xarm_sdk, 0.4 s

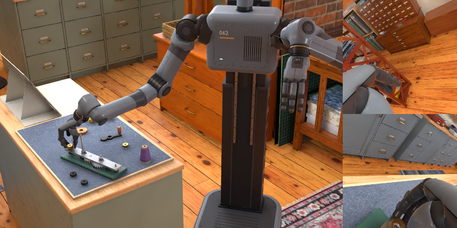R 414 -668 70, 0 0 -100, -3 -100 0, 19, tips 16 29 124, 25 65 124, 6 65 124, -13 42 57. L 561 216 436, 0 1 -100, -100 1 0, 96, tips 17 13 122, 29 -106 123, 6 -107 125, -18 -107 121. Base. Camera 1977 252 1094, -85 -26 -45, -27 96 -3
right.set_servo_cartesian([414.3, -667.8, 69.6, -179.8, -0.2, -1.9])
right.set_gripper_position(169)
right.move_thumb(16.4, 29.4, 123.7)
right.move_index(25.2, 65.2, 124.5)
right.move_middle(5.6, 64.9, 124.3)
right.move_ring(-13.5, 42.2, 57.2)
left.set_servo_cartesian([561.2, 216.1, 436.0, 179.8, 0.5, -90.4])
left.set_gripper_position(850)
left.move_thumb(16.9, 12.7, 121.9)
left.move_index(29.1, -106.0, 123.5)
left.move_middle(5.6, -106.9, 124.6)
left.move_ring(-18.0, -107.0, 121.0)
base.move(0.0, 0.0, 0.0)

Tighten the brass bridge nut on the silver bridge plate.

right.set_servo_cartesian([413.3, -667.6, 70.4, -179.8, -0.1, 26.0])
right.set_gripper_position(211)
right.move_thumb(16.6, 26.4, 123.8)
right.move_index(25.2, 68.5, 124.4)
right.move_middle(5.6, 68.0, 124.3)
right.move_ring(-13.3, 41.7, 57.5)
left.set_servo_cartesian([560.5, 216.3, 436.4, 179.9, 0.5, -90.4])
